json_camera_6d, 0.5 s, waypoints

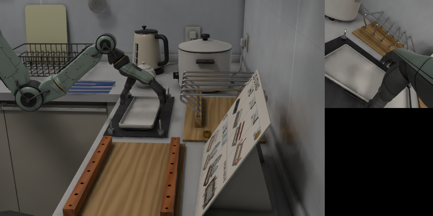R -76 -22 1581, 1 94 35, 100 2 -8, 115, tips 19 -20 143, 27 133 145, 6 134 146, -17 133 142. Base. Camera 583, -1 -94 -35
{"arm": {"position": [-0.076, -0.022, 1.581], "rotation": [0.080, -0.348, 0.934, 0.997, 0.019, -0.078], "gripper": 0.115, "thumb": [0.019, -0.020, 0.143], "index": [0.027, 0.133, 0.145], "middle": [0.006, 0.134, 0.146], "ring": [-0.017, 0.133, 0.142]}, "base": [0.000, 0.000, 0.000]}

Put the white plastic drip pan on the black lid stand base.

{"arm": {"position": [-0.076, -0.033, 1.578], "rotation": [0.079, -0.348, 0.934, 0.997, 0.021, -0.077], "gripper": 0.115, "thumb": [0.019, -0.020, 0.143], "index": [0.027, 0.132, 0.145], "middle": [0.006, 0.133, 0.146], "ring": [-0.017, 0.134, 0.142]}, "base": [0.000, 0.000, 0.000]}
